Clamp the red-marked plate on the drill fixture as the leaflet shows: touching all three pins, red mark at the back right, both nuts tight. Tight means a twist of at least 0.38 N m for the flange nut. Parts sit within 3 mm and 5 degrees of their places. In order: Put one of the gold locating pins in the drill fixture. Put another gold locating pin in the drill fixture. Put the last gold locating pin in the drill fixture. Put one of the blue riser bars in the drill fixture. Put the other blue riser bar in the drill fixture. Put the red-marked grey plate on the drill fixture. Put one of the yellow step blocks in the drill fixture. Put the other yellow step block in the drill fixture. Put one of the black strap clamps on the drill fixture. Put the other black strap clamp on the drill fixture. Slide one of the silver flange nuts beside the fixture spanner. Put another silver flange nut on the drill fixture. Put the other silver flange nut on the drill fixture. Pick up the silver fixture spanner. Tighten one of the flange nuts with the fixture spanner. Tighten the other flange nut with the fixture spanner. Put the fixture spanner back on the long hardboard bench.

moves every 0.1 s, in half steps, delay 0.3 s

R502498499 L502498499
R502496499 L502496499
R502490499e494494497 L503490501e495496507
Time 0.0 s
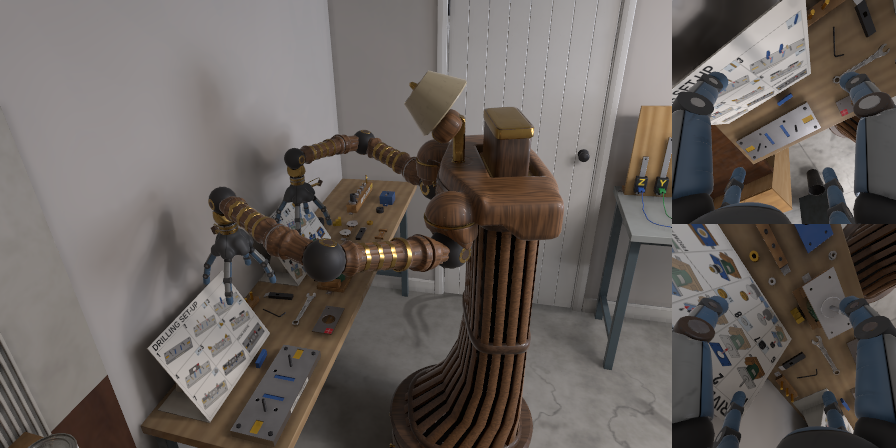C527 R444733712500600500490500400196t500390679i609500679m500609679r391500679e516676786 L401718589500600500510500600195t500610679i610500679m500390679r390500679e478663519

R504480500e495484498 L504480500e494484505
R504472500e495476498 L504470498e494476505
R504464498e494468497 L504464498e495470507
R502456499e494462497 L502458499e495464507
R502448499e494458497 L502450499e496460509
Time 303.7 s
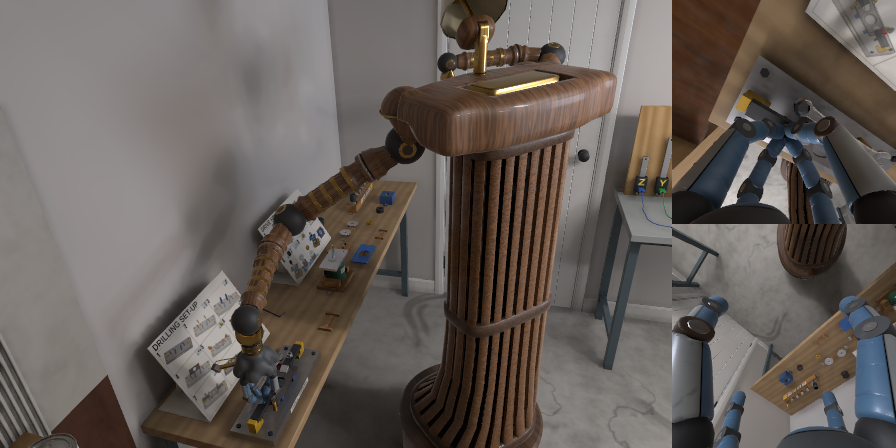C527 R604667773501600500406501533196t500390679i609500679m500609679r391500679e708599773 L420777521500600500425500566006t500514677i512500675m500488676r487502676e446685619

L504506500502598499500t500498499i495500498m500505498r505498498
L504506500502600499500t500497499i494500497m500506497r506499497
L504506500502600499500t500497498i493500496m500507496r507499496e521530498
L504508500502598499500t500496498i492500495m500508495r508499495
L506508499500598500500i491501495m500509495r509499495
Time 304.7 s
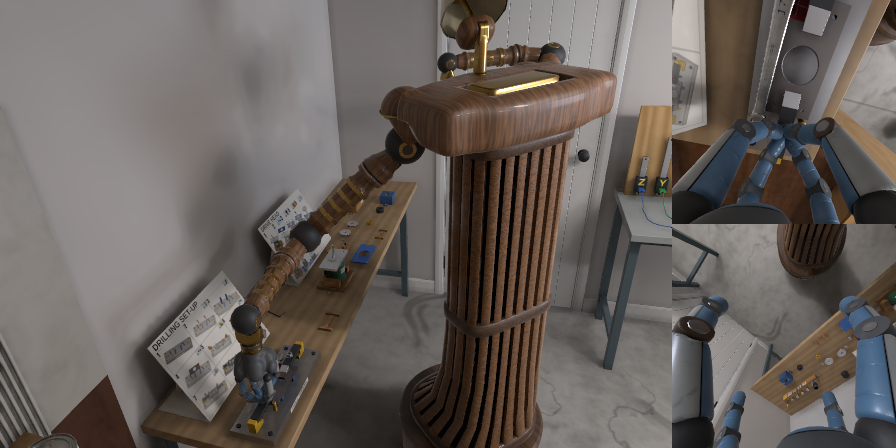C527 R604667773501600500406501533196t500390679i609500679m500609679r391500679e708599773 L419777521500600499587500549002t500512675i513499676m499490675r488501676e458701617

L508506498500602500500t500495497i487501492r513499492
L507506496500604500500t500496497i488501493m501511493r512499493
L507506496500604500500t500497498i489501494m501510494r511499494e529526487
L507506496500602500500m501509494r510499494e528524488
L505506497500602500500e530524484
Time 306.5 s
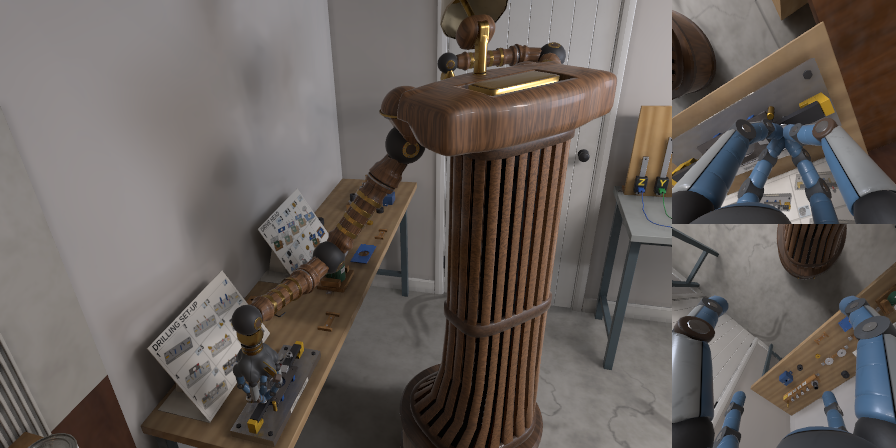C527 R604667773500600500406500533196t500390679i609500679m500609679r391500679e708599773 L420777522500600500494500400002t500511675i513498676m499489676r488501676e474715609

hold
Lt500497498i490502494m501509494r510499494
L503502496500498500500t500502500i496502497m501503498r504499497
L504502495498488501500t500507503i504502501m501494502r495499501
L504504495497472499500t500509504i508502503m501490503r491499503
L503504496499440498500t500508503m501490503r492500503
L502502499500410500500i506500502m501490504r494500502
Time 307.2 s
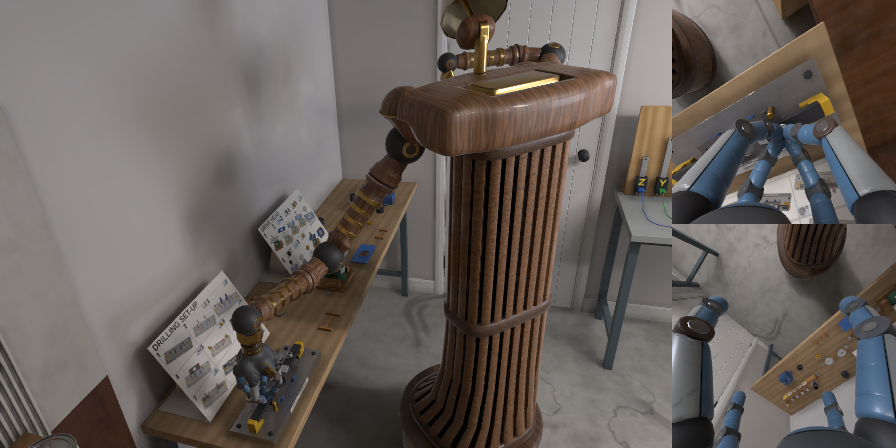C527 R604667773501600500406501533196t500390679i609500679m500609679r391500679e708599773 L420777521500600501496500400004t500513675i513499676m499489676r487500676e474715609

L502500499500396500500m500492503e471480522
L502498499500396500500m499496501
L502498499500398500500m499501500
L502498499499396498500e471474517
L503496501500396500500m500503499
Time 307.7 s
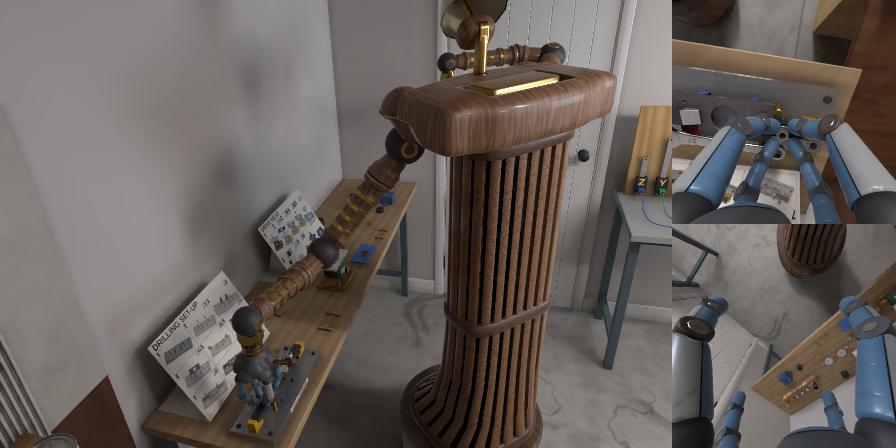C527 R604667773501600500406501533196t500390679i609500679m500609679r391500679e708599773 L420778521500600500571500430026t500522679i521500679m500476680r479500679e468711613

L502498499500398500500
L502498499501398497500e468466512
L500498500500398500500
L502498499500400500500
L504498498499402498500e472470508
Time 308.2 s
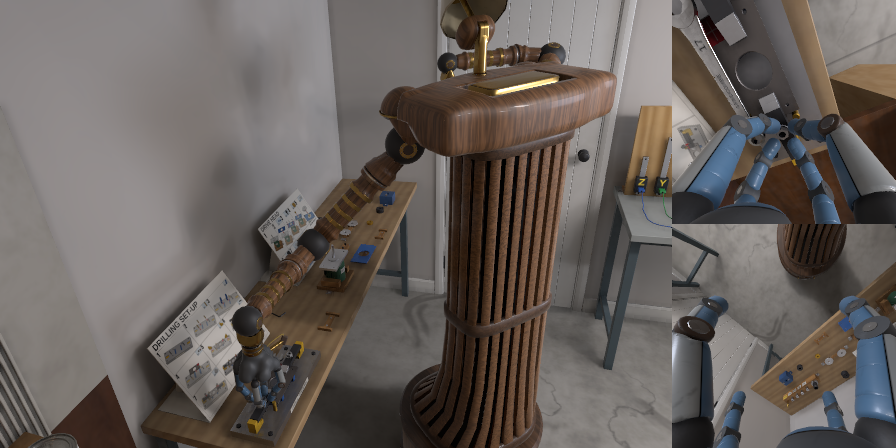C527 R604667773501600500406501533196t500390679i609500679m500609679r391500679e708599773 L420778521500600500597500523023t500522679i521500679m500478679r478500679e460704616

L502496499500402500500
L503498501500402500500
L504498498500402500500e476468506
L502498499500402500500
L502496499500400500500
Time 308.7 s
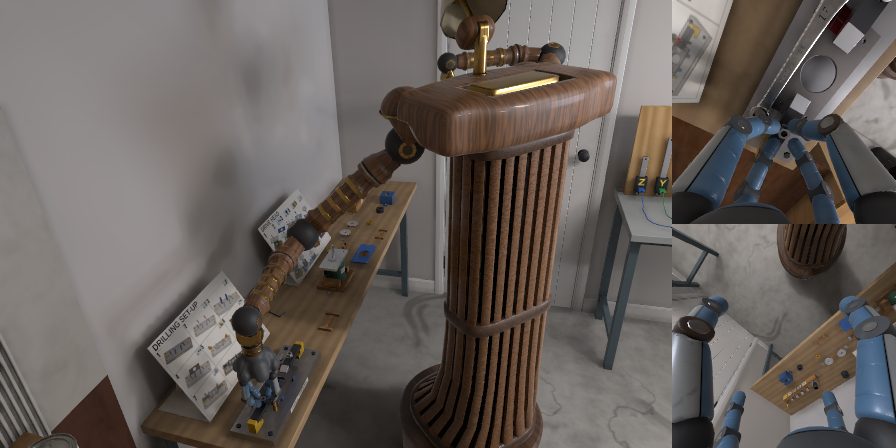C527 R604667773501600500406501533196t500390679i609500679m500609679r391500679e708599773 L420778521500600500536500593023t500522679i521500679m500479679r478500679e453696618

L502498499500400500500e480468501
L503498501502402499500
L502498499500402500500
L504498498499402498500e483472502
L502496499499404498500
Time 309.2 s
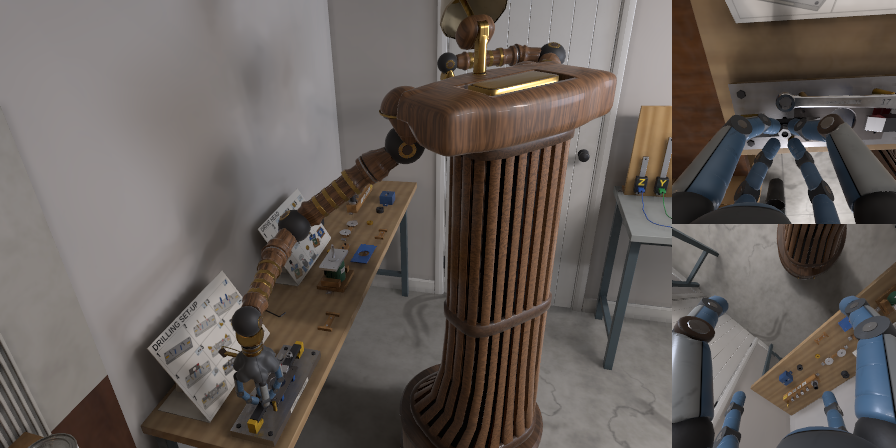C527 R604667773501600500406501533196t500390679i609500679m500609679r391500679e708599773 L419778521499600500452499588023t500522679i521500679m500479679r478500679e448688619

L502496499500406500500
L504498500500406500500e486472498
L502498499500406500500
L502498499500406500500
L503498501500406500500e488476499
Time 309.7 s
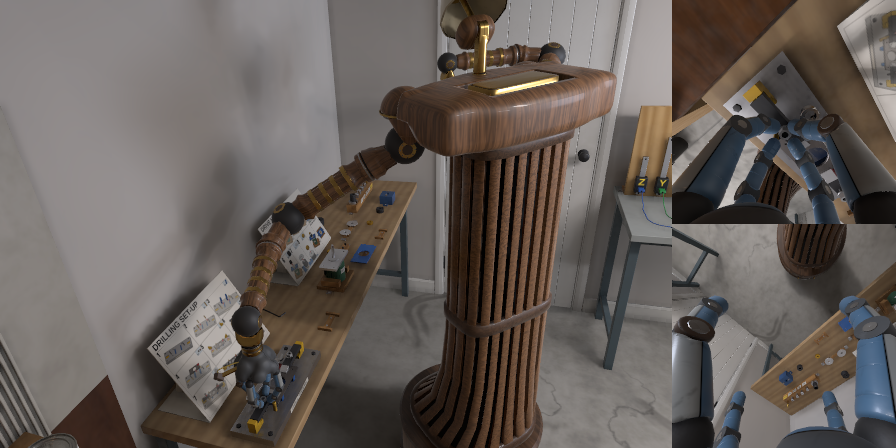C527 R604667773501600500406501533196t500390679i609500679m500609679r391500679e708599773 L420778521500600500401500513023t500522679i521500679m500479679r478500679e444681618

L502498499500406500500
L502498499499404498500
L503498501499414498500e490478498
L500496500500450500500
hold
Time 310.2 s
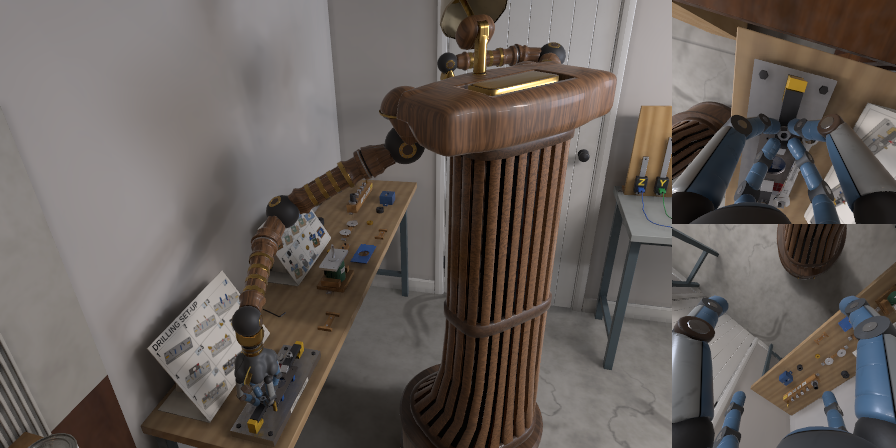C527 R604667773501600500406501533196t500390679i609500679m500609679r391500679e708599773 L420778521500600500430500429023t500522679i521500679m500479679r478500679e440674617

L504498498
hold
Lt500497500i497500500m500503500r503500500
L502500499t500495500i495500500m500505500r505500500
hold
Lt500497499i496500498m500504498r504500498
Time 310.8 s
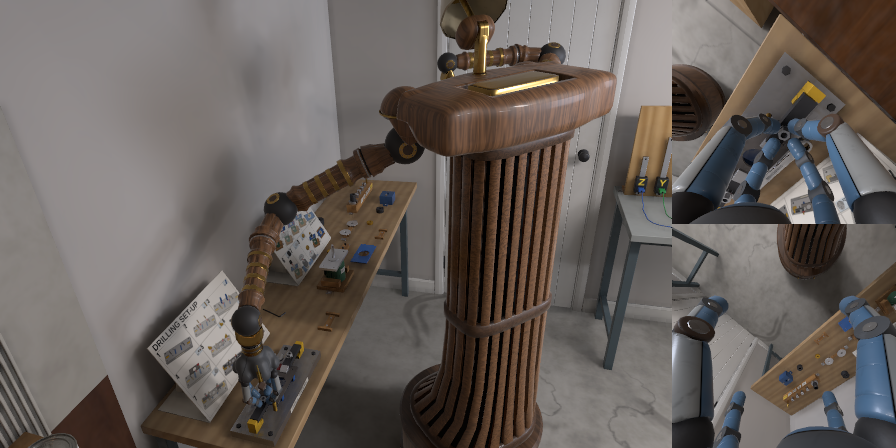C527 R604667773501600500406501533196t500390679i609500679m500609679r391500679e708599773 L420778521500600500455500411023t500522679i521500679m500479679r478500679e439670616

L504500498500510500500t500493495i489500493m500512493r511500493
L504500498500544500500t500492495i487500493m500514492r513500492
L504500498500578500500t500491494i487500492m500516490r515500491
L504502498500592500500t500494497i493500496m501513493r510499494e508522507
L504506498501594502500t500498499i496500497m501506496r506499497
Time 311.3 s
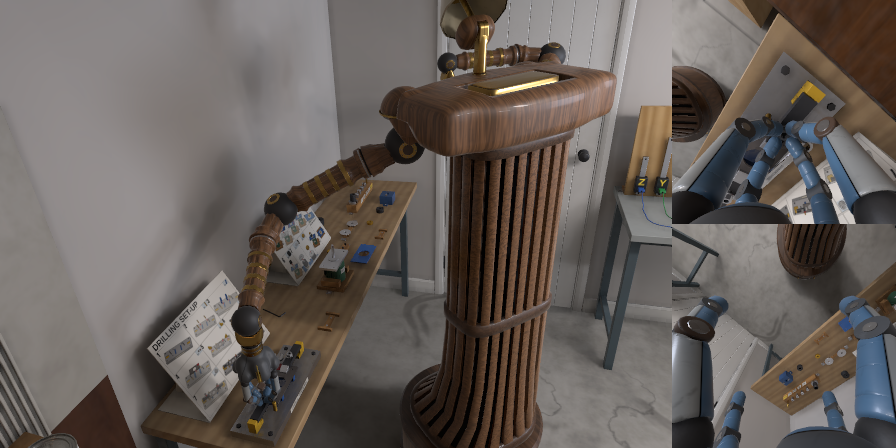C527 R604667773501600500406501533196t500390679i609500679m500609679r391500679e708599773 L420778521500600500448500415013t500516677i514500676m499483678r484500677e440672616

L504506498501594502500t500497499i494500497m500507496r507499496
L504506498500594500500t500496498i493500496m500509495r509499495e513526507
L504506498500596500500i492500496m500510495r510499495
L504506498500598500500t500495497i491500495m501511494r511499494
L504506498500598500500t500494496i490500494m500512493r512499493e514528506
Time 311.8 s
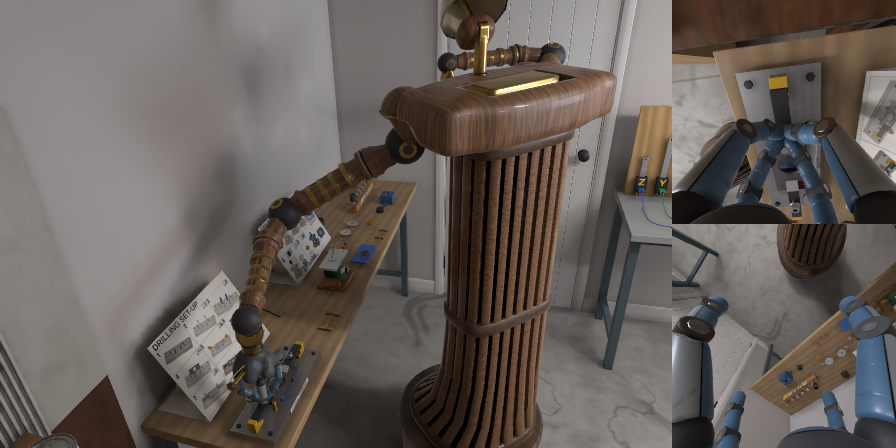C527 R604667773501600500406501533196t500390679i609500679m500609679r391500679e708599773 L420778521500600500403500476006t500513676i511500675m500487675r487501675e442677617

L504506498500598500500t500493496i489500493m500513492r513499492
L504506498501598502500i488500492m500514491r514499491
L504506498501598502500t500492496i487499492r515499491e518530504
L504506498500598500500t500492495i486499491m500515490r516499490
L504506498500600500500t500491494i485499490m500516489r517499489
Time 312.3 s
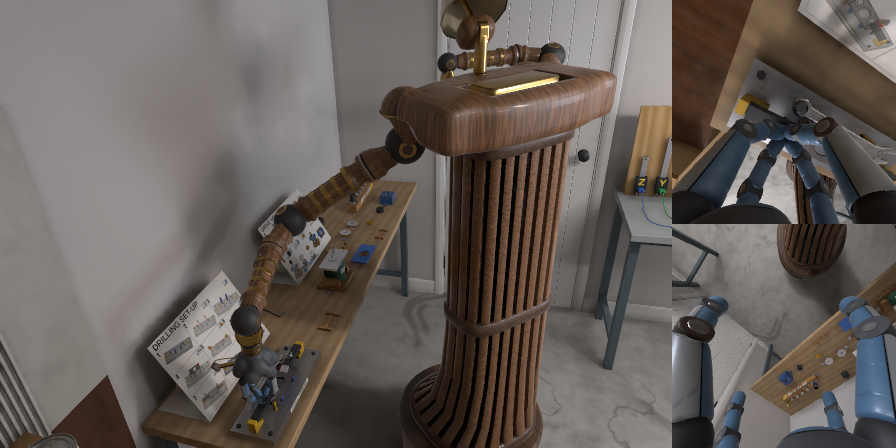C527 R604667773501600500406501533196t500390679i609500679m500609679r391500679e708599773 L419778521500600500430500571004t500512675i511501675m500488676r487501675e447686618

L506506499500600500500t500492495r516499490e521532501
L506506499500598500500m500515490
L505506497500598500500m500516489
L505506497500600500500e525532496
L505506497500600500500
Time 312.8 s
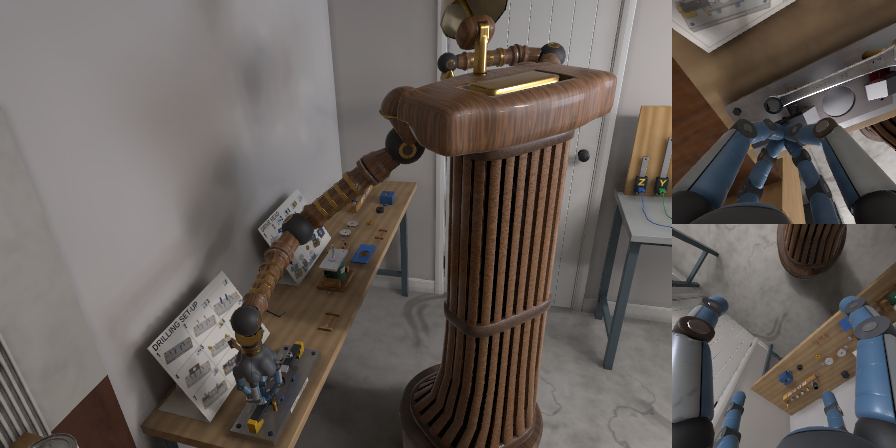C527 R604667773501600500406501533196t500390679i609500679m500609679r391500679e708599773 L419778521500600500508500600003t500511675i511500675m500488675r488501675e451692618

L505506497500602500500r516499489
L505506497500604500500e529532494
L507506496500604500500
L507506496500602500500
L507506496498602501500t500492495e531530491
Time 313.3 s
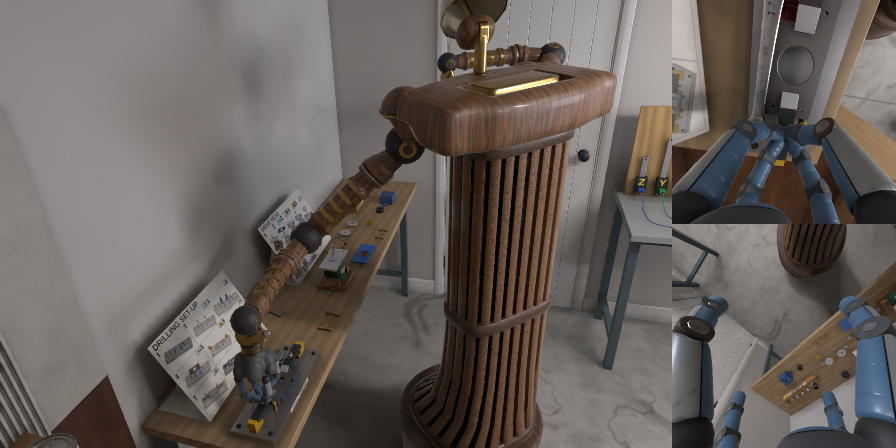C527 R604667773501600500406501533196t500390679i609500679m500609679r391500679e708599773 L419778521500600500591500541003t500511675i511500675m500488675r488501675e459702617

L505506497498604501500e529528492
L504506495500604500500
L504506495500602500500i484500490r517499489
L504506495498602501500
L504506495498604501500t500492495m500517489e528522488
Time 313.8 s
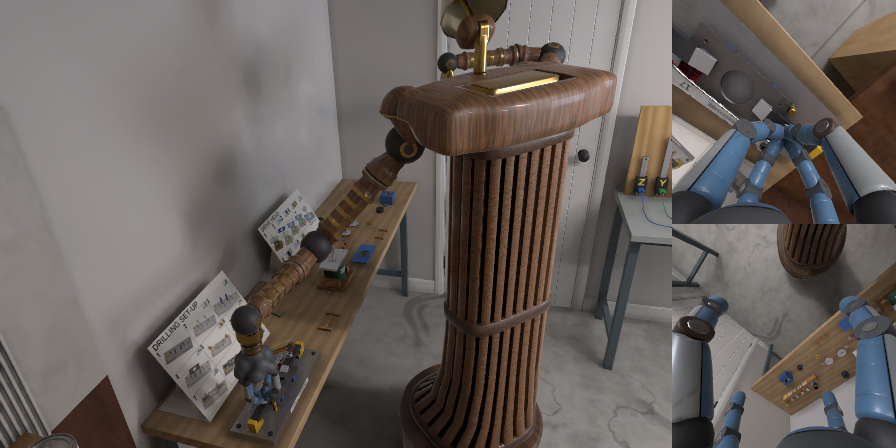C527 R604667773501600500406501533196t500390679i609500679m500609679r391500679e708599773 L419778522500600500589500454003t500511675i511500675m500488675r488501675e465708614

L504506495500604500500
L504506495500576500500
L504506495501532502500
hold
L504506495498500501500
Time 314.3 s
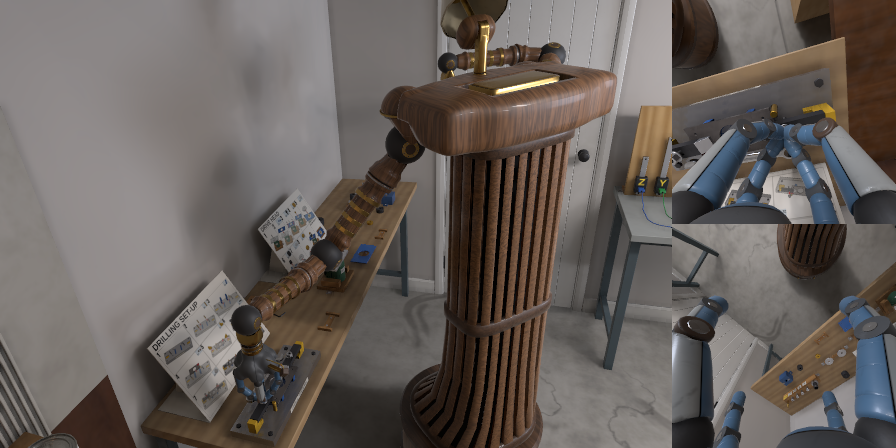C527 R604667773500600500406500533196t500390679i609500679m500609679r391500679e708599773 L420778522501600500503500400003t500511675i511500675m500488675r488500675e474715609

hold
hold
L502504495t500494496i487500492m500514491r514500491
L502502495t500501500i497500498m500504497r504500497
L502500495500492500500t500508503i507500502m500494502r494500502
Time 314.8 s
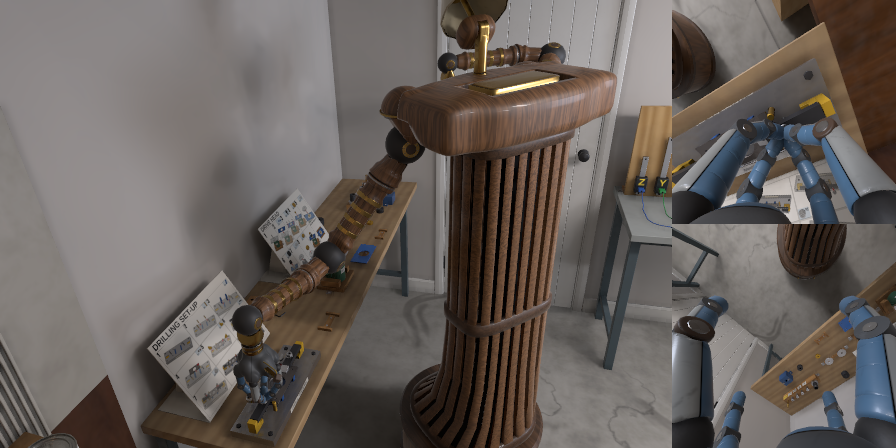C527 R604667773500600500406500533196t500390679i609500679m500609679r391500679e708599773 L420778522500600500495500400003t500511675i511500675m500488675r488500675e474716609

L503498496500480500500t500510504i510500504m500491503r491500504
L504498498500454500500m500491504
L502500499500422500500m500492503e477486516
L502498499500402500500m500497502
L501496502500396500500m499500500r499500500
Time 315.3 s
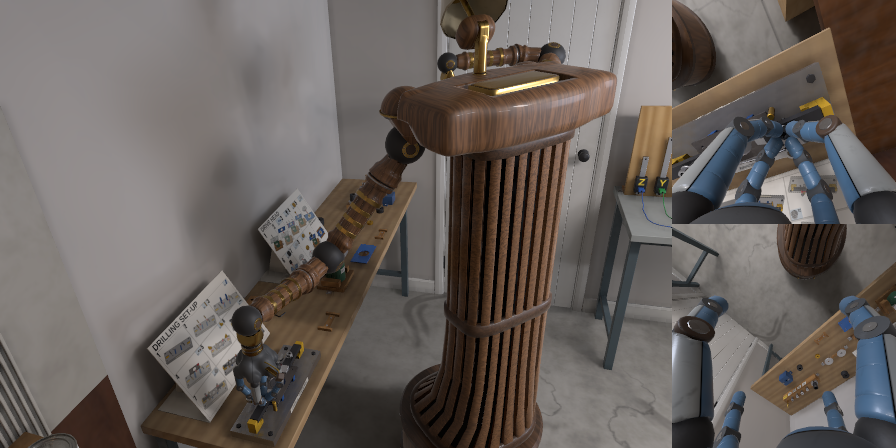C527 R604667773501600500406501533196t500390679i609500679m500609679r391500679e708599773 L420778521500600500514500401020t500520678i519500678m500481678r481500678e473715610

L502498499499396498500m500501500e469474518
L502498499499398498500m500501499
L502498499500398500500
L504498498500396500500e469472514
L502496499500396500500
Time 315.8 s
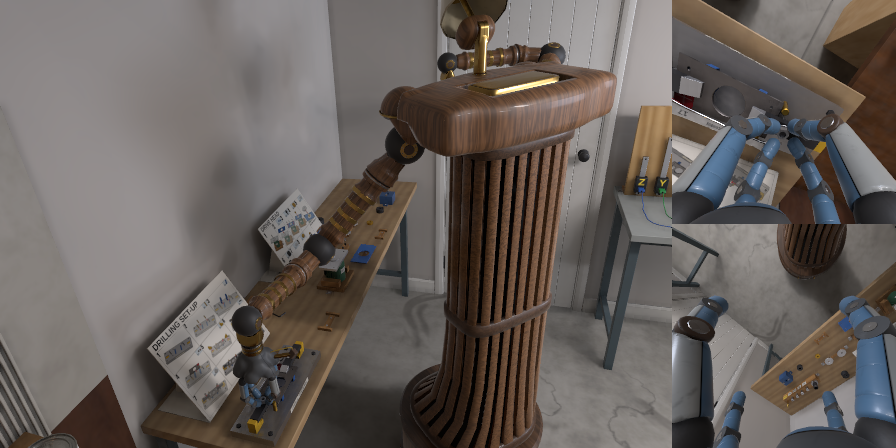C527 R604667773501600500406501533196t500390679i609500679m500609679r391500679e708599773 L420778521500600500590500457023t500521679i521500679m500478679r479500679e465709614

L500496500499398498500
L502498499499400498500e472468510
L502498499500402500500
L502498499500402500500
L504498498500402500500e476470506
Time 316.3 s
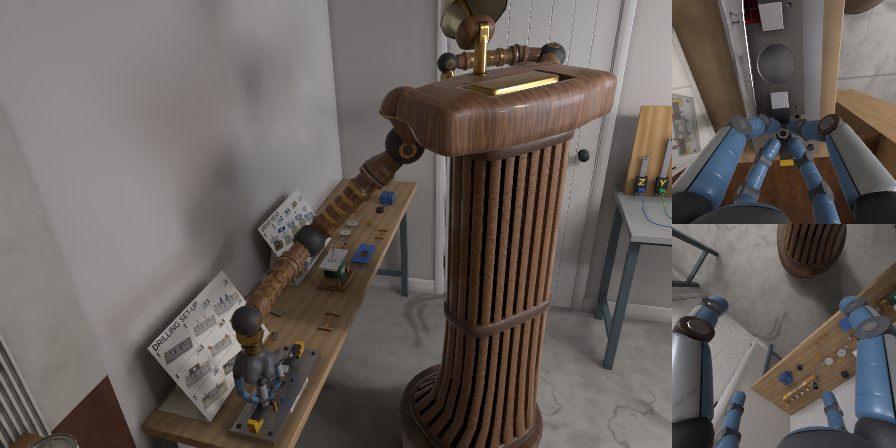C527 R604667773501600500406501533196t500390679i609500679m500609679r391500679e708599773 L420778521500600500585500553023t500521679i521500679m500479679r479500679e457701617

L502498499500402500500
L503498501500402500500
L502498499500402500500e478468505
L502498499500402500500
L502496499500402500500
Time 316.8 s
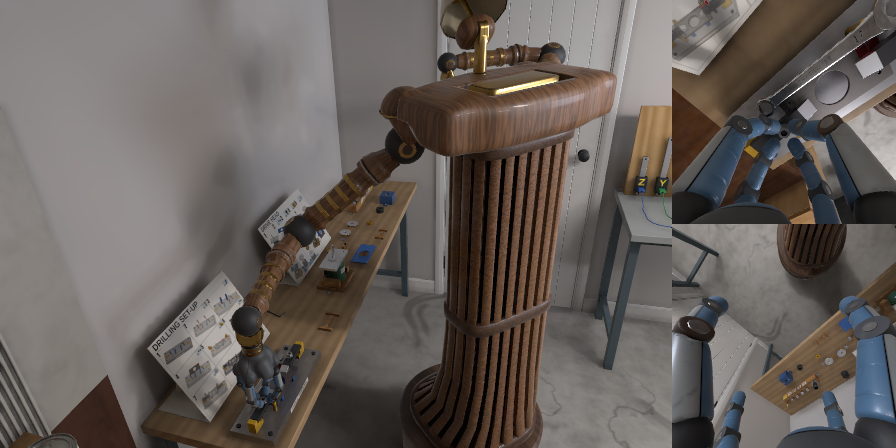C527 R604667773501600500406501533196t500390679i609500679m500609679r391500679e708599773 L420778521500600500506500600023t500521679i521500679m500479679r479500679e451693619

L504498498500402500500e480468501
L504498498500402500500
L502496499499404498500
L503496501499404498500e484472499
L503498501500404500500
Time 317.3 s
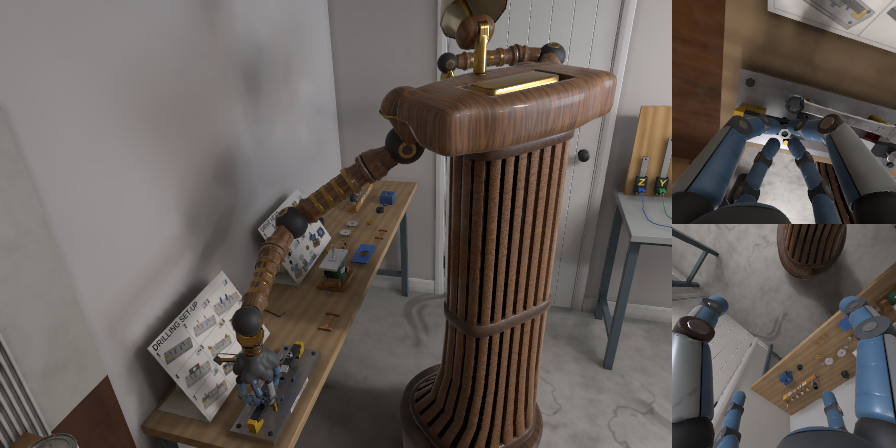C527 R604667773501600500406501533196t500390679i609500679m500609679r391500679e708599773 L420778521499600500422499562023t500521679i521500679m500479679r479500679e445684618

L502498499500406500500
L504498498500406500500e489476497
L502498499500406500500
L502498499500406500500
L502498499500406500500e490476498
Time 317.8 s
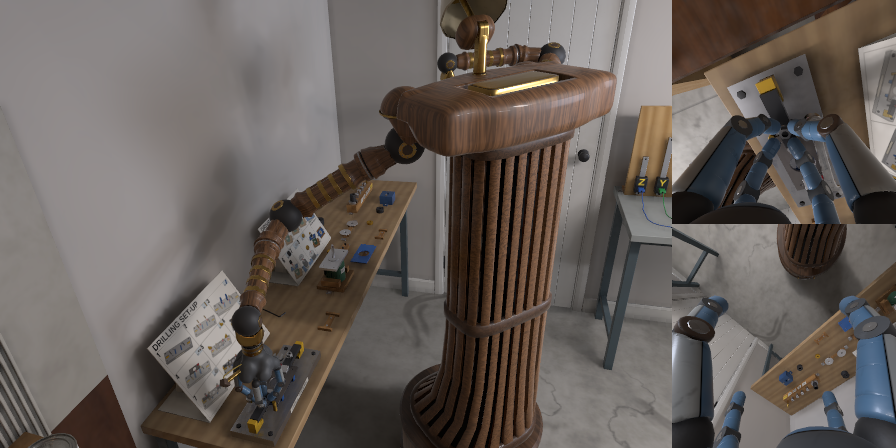C527 R604667773501600500406501533196t500390679i609500679m500609679r391500679e708599773 L420778521500600500401500484023t500521679i521500679m500479679r479500679e442678618

L502498499500408500500
L502498499500434500500
L504498500499474498500
hold
hold
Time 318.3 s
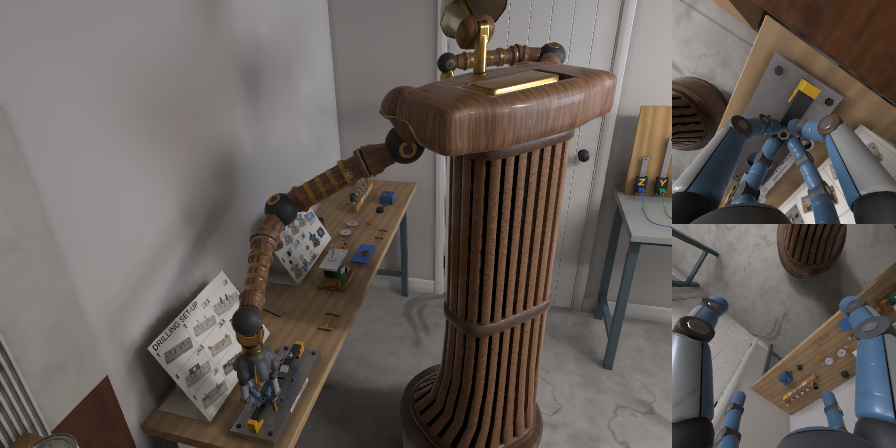C527 R604667773501600500406501533196t500390679i609500679m500609679r391500679e708599773 L420778521499600500450500413023t500521679i521500679m500479679r479500679e440671616

L502500499t500499500i499500500m500501500r501500500
Lt500495500i495500500m500504500r505500500
L502500499
L502500499501506502500t500498500i498500500m500502500r502500500
L504500498500540500500t500497498i494500496m500506497r507500496e501506502
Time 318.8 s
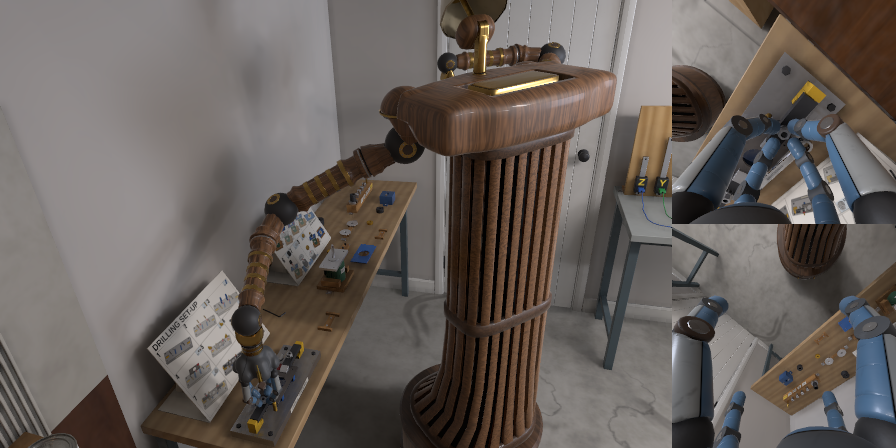C527 R604667773501600500406501533196t500390679i609500679m500609679r391500679e708599773 L420778521500600500455500411021t500520679i520500679m500479679r480500679e440671616

L504502498500576500500t500493495i488500492m500512493r513500492
L504502500500590500500t500490494i485500491m500516491r517499490
L504500498500594500500t500496498i492500496m500508496r509498495e510520506
L504502498500594500500t500502501i500500501m501500500r503498499
L503504496500594500500t500502501i499500499m501501499r502499499
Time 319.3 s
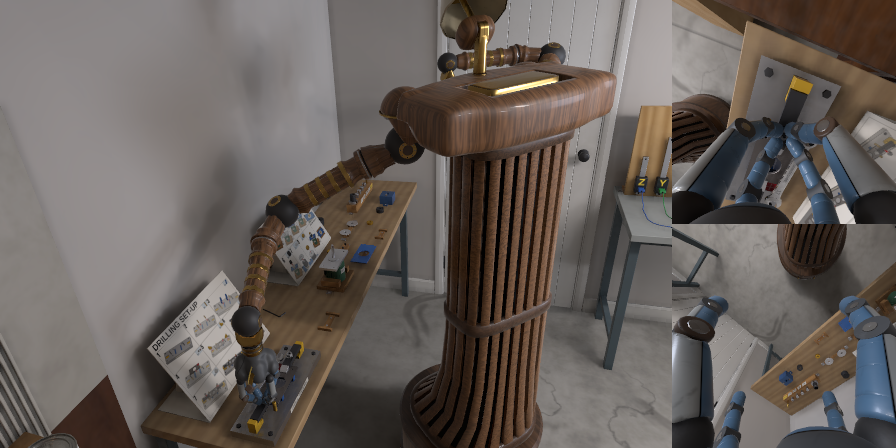C527 R604667773501600500406501533196t500390679i609500679m500609679r391500679e708599773 L420778521500600500419500442006t500513676i512500675m499487676r486502677e441675617

L502506499500594500500t500501500i498500498m501502498r504499498e512526505
L502506499501596502500t500498499i495500497m501505497r506499497
L504506498501598502500t500497499i494500498r507499497
L504506498500598500500i493500497m501507497r508498496e515530503
L504506498500598500500t500496498i492500496m501507496r509498495
